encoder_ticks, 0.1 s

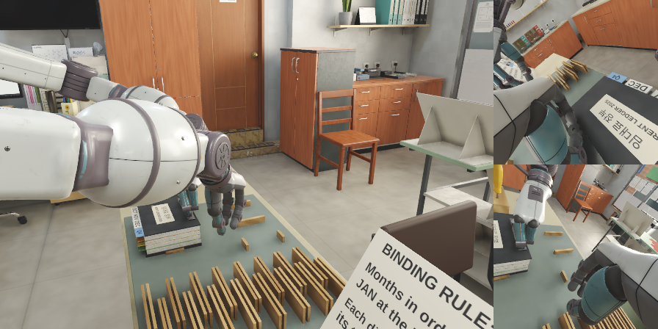R joints 89 20 -102 82 84 -34 3, 712 146 937, -3 6 -100, 48 87 3, 14, tips 21 41 153, 33 75 154, 9 75 154. L joints 59 62 -71 88 114 -58 -78, 601 335 865, 1 -7 -100, -8 99 -7, 9, tips 25 -36 133, 26 -75 136, 9 -56 78. Torso joints 559. Base. Camera 751 -590 1351, 2 94 -34, 100 -2 -2
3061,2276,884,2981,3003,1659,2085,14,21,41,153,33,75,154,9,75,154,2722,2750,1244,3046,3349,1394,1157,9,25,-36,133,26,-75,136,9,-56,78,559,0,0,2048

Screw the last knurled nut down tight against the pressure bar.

3061,2277,884,2982,3003,1660,2085,14,21,41,153,33,76,154,9,75,154,2748,2701,1244,2987,3352,1249,1018,0,26,-52,126,30,-58,127,9,-56,78,559,0,0,2048
